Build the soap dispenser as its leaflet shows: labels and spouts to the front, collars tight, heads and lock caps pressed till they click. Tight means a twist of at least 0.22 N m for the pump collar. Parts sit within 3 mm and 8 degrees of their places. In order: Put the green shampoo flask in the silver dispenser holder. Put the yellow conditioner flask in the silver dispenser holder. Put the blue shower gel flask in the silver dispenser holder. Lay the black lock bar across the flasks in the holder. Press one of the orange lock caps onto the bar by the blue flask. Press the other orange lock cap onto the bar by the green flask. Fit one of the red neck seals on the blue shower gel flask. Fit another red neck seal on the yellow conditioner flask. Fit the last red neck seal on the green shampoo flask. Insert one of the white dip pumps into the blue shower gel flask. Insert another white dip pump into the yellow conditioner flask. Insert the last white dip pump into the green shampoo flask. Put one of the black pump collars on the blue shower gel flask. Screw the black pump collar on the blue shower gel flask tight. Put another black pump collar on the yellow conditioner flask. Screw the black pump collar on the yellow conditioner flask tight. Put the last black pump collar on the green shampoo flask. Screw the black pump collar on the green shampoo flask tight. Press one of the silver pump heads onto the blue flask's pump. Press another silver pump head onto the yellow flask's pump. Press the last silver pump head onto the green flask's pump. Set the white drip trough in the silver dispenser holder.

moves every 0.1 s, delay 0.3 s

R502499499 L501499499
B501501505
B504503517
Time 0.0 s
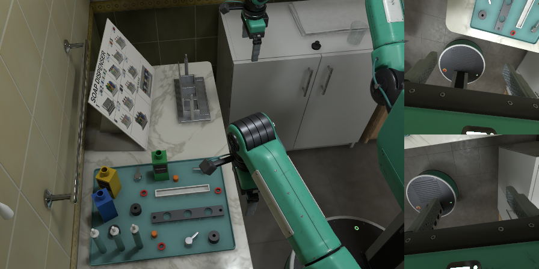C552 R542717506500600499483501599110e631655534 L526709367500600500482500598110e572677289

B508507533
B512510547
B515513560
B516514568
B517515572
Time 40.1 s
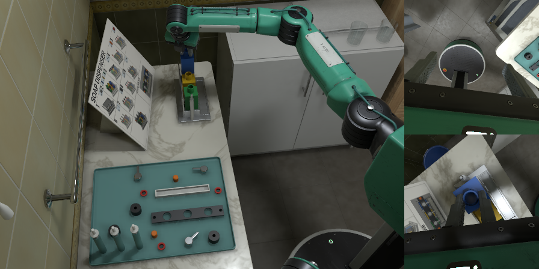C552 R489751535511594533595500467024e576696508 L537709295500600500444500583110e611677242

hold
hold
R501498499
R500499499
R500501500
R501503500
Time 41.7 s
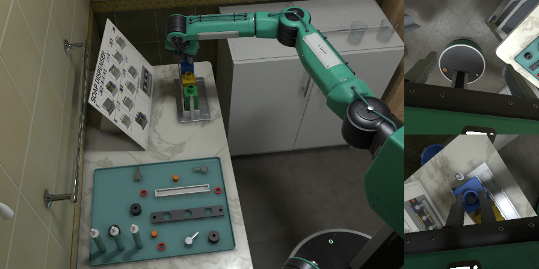C552 R489758535511594533594500467024e575698507 L537709295500600500443500583110e611677242

R502504499
R501503500
R501503500
R501504499
R502504499
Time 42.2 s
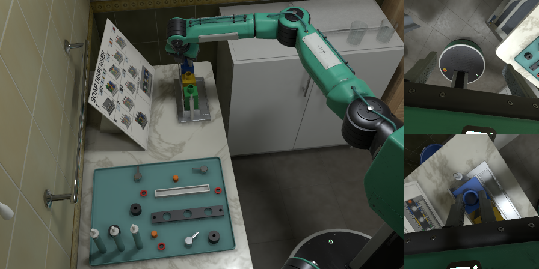C552 R489761535511594533594500467024e575698507 L537709295500600500443500583110e611677242

R502503499
hold
R501498500
R501498500
hold
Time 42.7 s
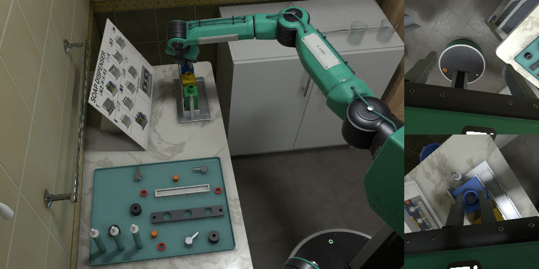C552 R489763535511594533594500467024e575698507 L538709295500600500443500583110e611677242

hold
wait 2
R502499499500500500515
R502499500500500501513
hold
hold
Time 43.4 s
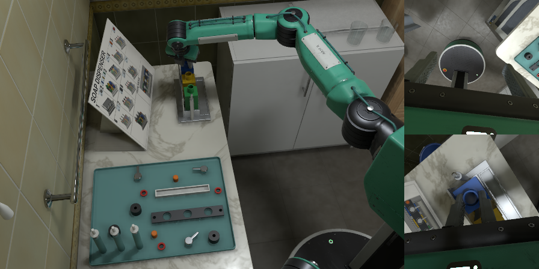C552 R489763535511594533594500467024e575698507 L537709295500600500444500583110e611677242

R501497499
R501489499
R501478499
R502475488500496500500
R502479472499491500504
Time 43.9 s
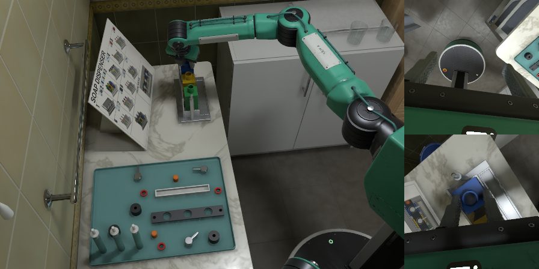C552 R489762535511594533594501467037e575697507 L537709295500600500443500583110e611677242

R502486456498487500500
R502491447497484500503
R501495442496481500500
R501497441496479500503e503502501
R501499440495477500500e499505500
